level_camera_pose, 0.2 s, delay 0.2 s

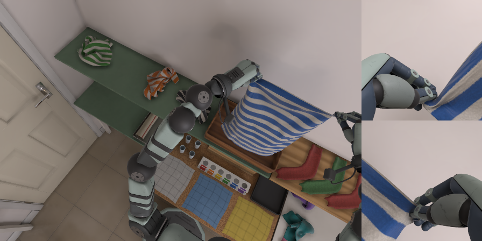R 462 481 244, -1 56 83, 6 -82 56, 0, tips 14 42 104, 19 47 107, 3 37 104, -11 38 102. L 251 478 370, 72 57 40, -47 82 -34, 0, tips 16 -37 105, 18 -44 106, 3 -37 105, -10 -38 102. Base. Camera 1431, 5 91 42, 100 -6 0
R616620311499556583506418556000t500500500i500500500m500500500r500500500 L563619343572557540453582466000t500500500i500500500m500500500r500500500 B500500500

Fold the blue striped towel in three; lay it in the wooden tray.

R615620311499556583506418556000t503528484i497476489m501494496 L563619342572557540453582466000t502469483i498520491m502508494
